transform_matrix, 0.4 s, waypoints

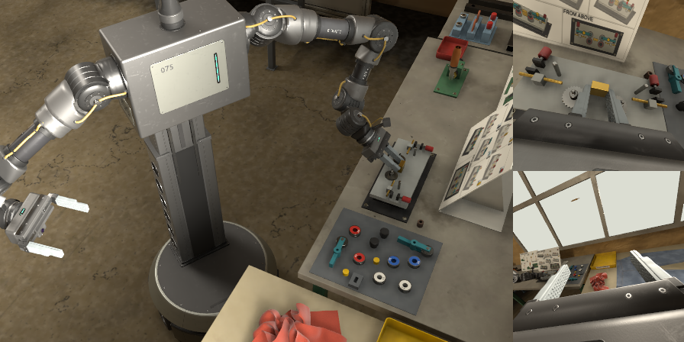R 453 -440 463, 70 71 -7, 71 -70 -5, 110. L 400 556 70, 67 46 -59, 56 -83 0, 29. Camera 1327 -417 1435, -61 30 -73, 49 87 -5
right matrix: 0.083 0.709 0.701 0.453 0.016 -0.704 0.710 -0.440 0.996 -0.047 -0.070 0.463; gripper: 0.110
left matrix: 0.486 0.564 0.668 0.400 0.329 -0.826 0.458 0.556 0.810 -0.003 -0.587 0.070; gripper: 0.029

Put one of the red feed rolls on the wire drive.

right matrix: 0.083 0.708 0.701 0.452 0.016 -0.704 0.710 -0.441 0.996 -0.047 -0.070 0.463
left matrix: 0.487 0.553 0.676 0.400 0.326 -0.833 0.446 0.556 0.810 0.003 -0.586 0.077; gripper: 0.044
